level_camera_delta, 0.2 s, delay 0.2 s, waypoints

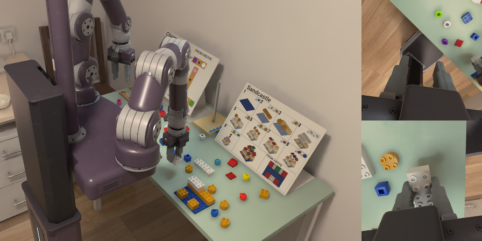R 46 982 1191, 0 100 -1, -80 -1 -60, 30. L -181 733 1363, 0 100 1, 95 0 -32, 41. Base. Camera 1057, 4 56 83, 100 -7 0

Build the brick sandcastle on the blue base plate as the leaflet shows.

R537484455500501500470 L500500499499500500500 B500500500
